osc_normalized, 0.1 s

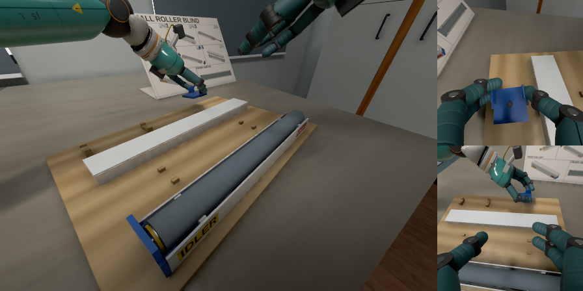R 486 -150 192, 52 54 -66, 71 -71 -2, 63, tips 0 -41 145, 12 40 146, -12 40 146. L 674 -56 82, 43 -61 -66, -85 -53 -6, 36, tips 0 28 145, 12 -19 145, -12 -32 147. Base. Head -12 35. Camera 186 -18 209, 81 -17 -57, -21 -98 0

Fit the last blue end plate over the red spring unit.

[-0.064, 0.146, 0.039, -0.018, 0.048, 0.104, -0.01, 0.000, 0.000, 0.000, 0.000, 0.000, 0.000, 0.000, 0.000, 0.000, -0.074, 0.028, 0.029, -0.072, 0.186, 0.116, 0.65, 0.000, 0.000, 0.000, 0.000, 0.000, 0.000, 0.000, 0.000, 0.000, 0.000, 0.000, 0.000, 0.000, 0.000]
